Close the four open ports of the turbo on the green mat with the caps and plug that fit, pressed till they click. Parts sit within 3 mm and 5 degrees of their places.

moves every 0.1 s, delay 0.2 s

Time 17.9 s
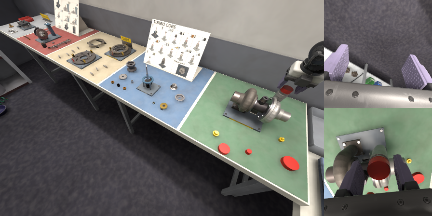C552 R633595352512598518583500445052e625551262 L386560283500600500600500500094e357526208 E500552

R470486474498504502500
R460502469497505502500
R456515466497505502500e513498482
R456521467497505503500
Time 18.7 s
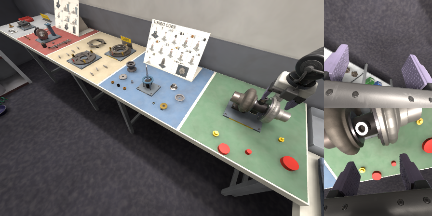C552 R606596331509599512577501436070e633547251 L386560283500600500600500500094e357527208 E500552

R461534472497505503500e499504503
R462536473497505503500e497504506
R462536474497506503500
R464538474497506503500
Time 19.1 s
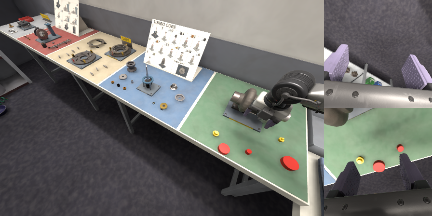C552 R590610320506599508571501430070e634550250 L386560283500600500600500500094e357526208 E500552

R466540476497505502500
R469541478497505502500
R475539483498505503500
R482534487498505503500
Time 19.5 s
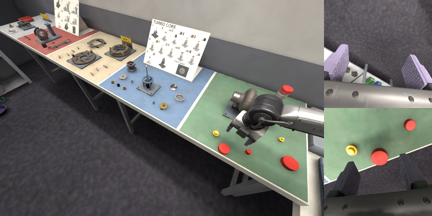C552 R576625309504600504566500425070e632554255 L386560283500600500600500500094e357526208 E500552

R490525493498504502500
R496516497498503501500e496505506
R500508500499502501500e499501502
hold
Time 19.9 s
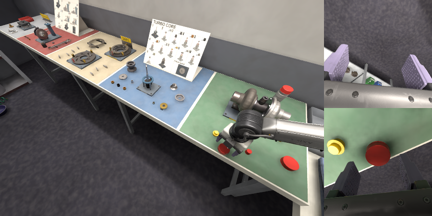C552 R569637305501600501561500421070e629559260 L386560283500600500600500500094e357526208 E500552

hold
hold
R500506500
R500512500
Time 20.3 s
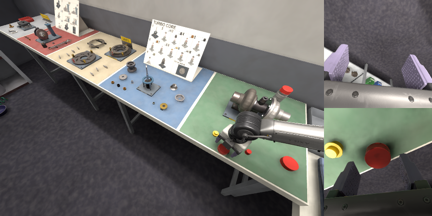C552 R569640305500600500560500420070e629560260 L386560283500600500600500500094e357527208 E500552

R500517500
R500517500500500500460
R501514500500500500460
R501508500501500500460
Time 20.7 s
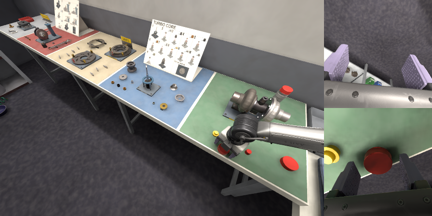C552 R569645305500600500560500420070e629562261 L386560283500600500600500500094e357527208 E500552

R500504500e501507499
Re501504499
R500500500500500500460
R500499501500500500460
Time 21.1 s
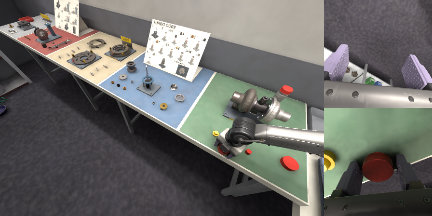C552 R569648305500600500560500420056e628564262 L386560283500600500600500500094e357526208 E500552

R500500500500500500490
R500500500500500500490
R500500500500500500490
hold
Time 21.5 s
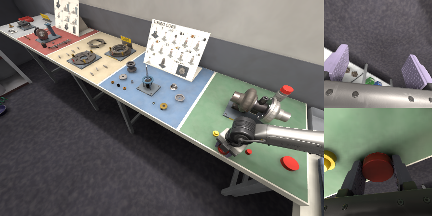C552 R569648305500600500560500420048e628565262 L386560283500600500600500500094e357527208 E500552

R500500500
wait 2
R500495500
R501489500500500501500
R504479500501501504500
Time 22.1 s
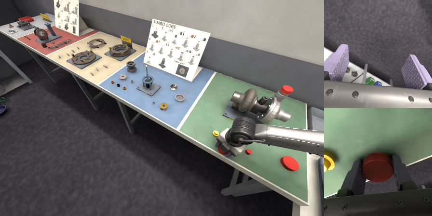C552 R569648305500600500560500420048e628565262 L386560283500600500600500500094e357527208 E500552

R509473499501503508500
R519473498503505512500
R529477498504506516500
R536483498504506518500
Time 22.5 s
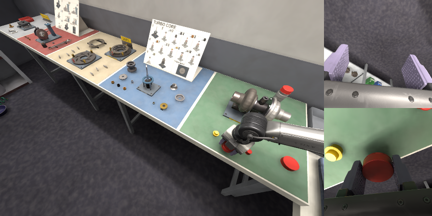C552 R572639304493600502557506418048e632563257 L386560283500600500600500500094e357527208 E500552

R538487498504506518500
R538490499504506518500
R538491500505507518500
R539493500505507518500
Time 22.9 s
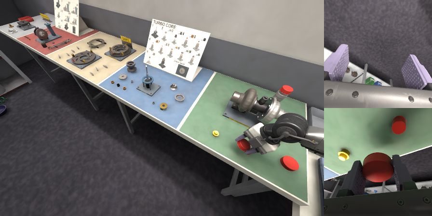C552 R586632304469595509546524415048e644566237 L386560283500600500600500500094e357527208 E500552

R539494500505507518500
R539494501504506518500
R540494503504506518500
R540494504504506518500
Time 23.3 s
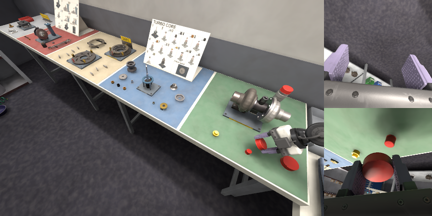C552 R602629304447583519530539413048e649570220 L386560283500600500600500500094e357527208 E500552

R540495504505507518500
R540495505505507518500
R540495506504507518500
R540495509504506518500
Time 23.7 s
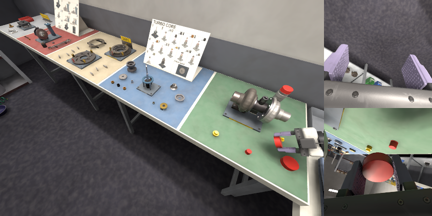C552 R618627305430565530510550414048e650572214 L386560283500600500600500500094e357527208 E500552

R539495511504506518500
R539495514504506518500e496503526
R538495516505507518500e493506531
R535493522505507518500e489510538
